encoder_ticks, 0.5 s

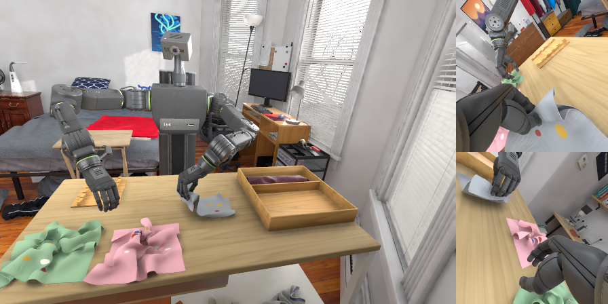R joints 101 49 -116 80 114 -35 -20, 629 -238 72, 5 5 -100, 77 64 7, 28, tips 13 19 104, 18 60 105, 3 60 105, -11 60 102, -23 62 92. L joints 75 16 -69 60 99 -69 -52, 601 -5 68, 1 -6 -100, -4 100 -6, 0, tips 14 -31 104, 18 -45 106, 5 -43 105, -11 -39 103, -23 -40 92. Torso joints 628. Base. Camera 1273 -71 499, -89 26 -37, 25 96 8
3200,2606,728,2963,3347,1654,1819,28,13,19,104,18,60,105,3,60,105,-11,60,102,-23,62,92,2897,2231,1265,2730,3179,1258,1459,0,14,-31,104,18,-45,106,5,-43,105,-11,-39,103,-23,-40,92,628,0,0,2048

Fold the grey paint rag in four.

3199,2606,728,2962,3347,1654,1818,28,12,19,104,18,59,105,3,59,105,-11,60,102,-23,61,92,2914,2341,1302,2857,3209,1291,1563,0,19,-71,79,16,-18,92,4,-32,99,-11,-39,102,-23,-40,92,628,0,0,2048
